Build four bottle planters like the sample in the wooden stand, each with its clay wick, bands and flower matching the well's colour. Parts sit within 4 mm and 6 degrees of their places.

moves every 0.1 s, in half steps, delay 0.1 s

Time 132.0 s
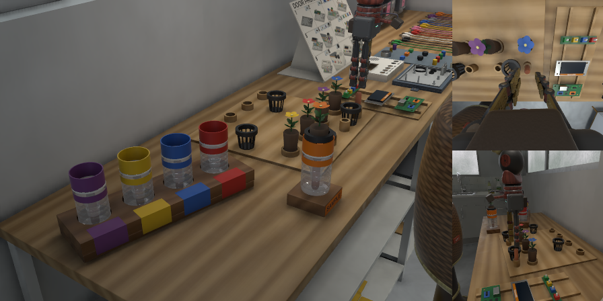C528 R595620583500600500554500584036e616469521

hold
hold
R501506499
R501518499
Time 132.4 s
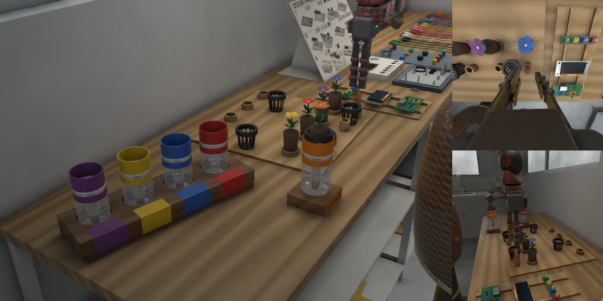C528 R595620583500600500554500584036e616468521

R502532496
R501536499
R502532496
R502522496
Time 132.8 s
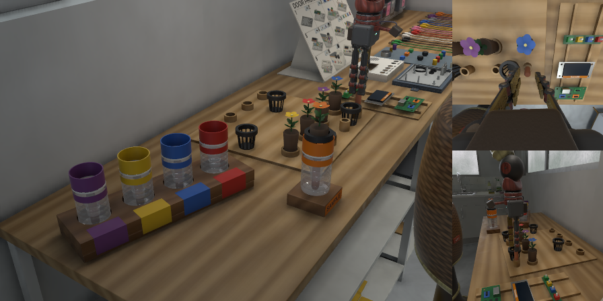C528 R595626583500600500554500584036e614472524

R500508497
hold
hold
R501498499500500500476
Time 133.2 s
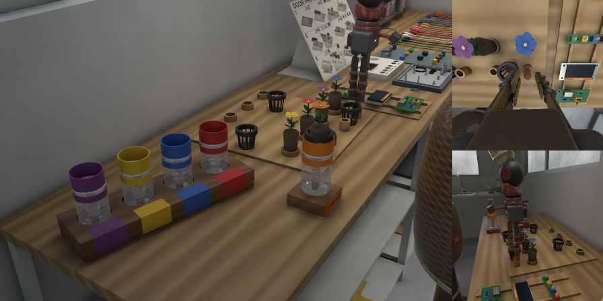C528 R595630583500600500554500584036e614474526

hold
hold
hold
hold
